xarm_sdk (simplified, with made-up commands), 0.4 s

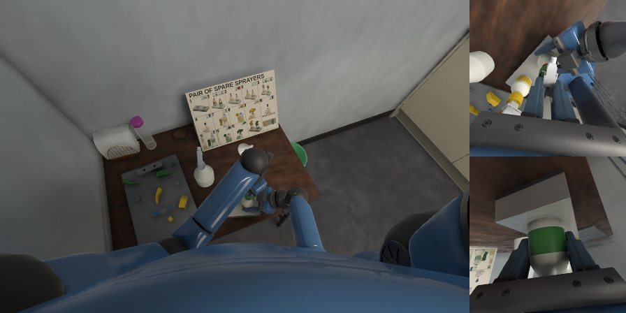R 365 -86 69, 19 74 -64, -97 25 0, 56. L 364 -87 221, -1 0 -100, -84 -54 1, 17. Base. Camera 94 -6 990, 47 -5 -88, -10 -100 0
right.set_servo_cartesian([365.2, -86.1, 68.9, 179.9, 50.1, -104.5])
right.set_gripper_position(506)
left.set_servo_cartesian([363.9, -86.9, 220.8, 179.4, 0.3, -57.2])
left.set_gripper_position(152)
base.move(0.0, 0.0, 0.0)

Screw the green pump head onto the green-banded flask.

right.set_servo_cartesian([365.4, -85.9, 68.2, 179.9, 50.0, -104.6])
right.set_gripper_position(418)
left.set_servo_cartesian([364.7, -92.7, 217.5, 181.1, 4.0, -58.1])
left.set_gripper_position(0)
base.move(-0.1, 0.1, 0.0)
